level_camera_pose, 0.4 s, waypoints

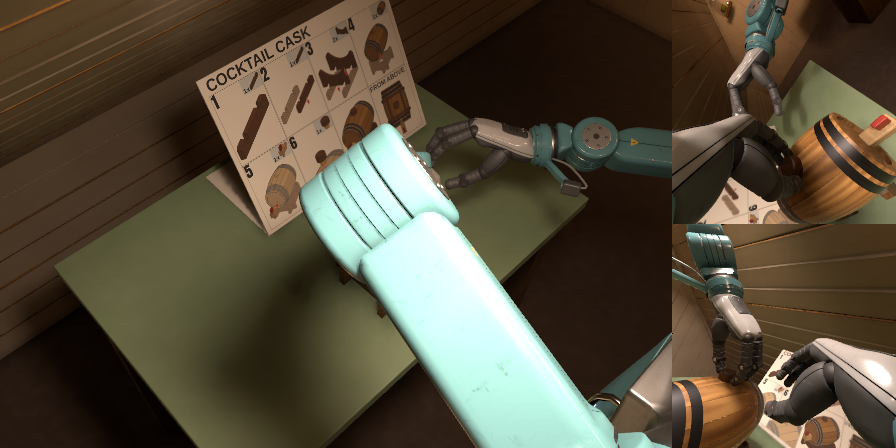R 172 752 676, -75 64 -17, -65 -67 36, 33, tips 15 23 125, 21 71 126, 4 71 125. L 98 767 604, -30 94 16, -58 -5 -81, 25, tips 15 -24 124, 21 -65 125, 4 -63 125. Base. Camera 1705, 1 80 60, 100 -1 0
R543688419425564483435433536033t500500500i500500500m500500500 L524692401470594516442495419025t500500500i500500500m500500500 B500500500

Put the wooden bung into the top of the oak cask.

Rm500501500 L524692401469594517442496419028t500502500i500498500m500499500
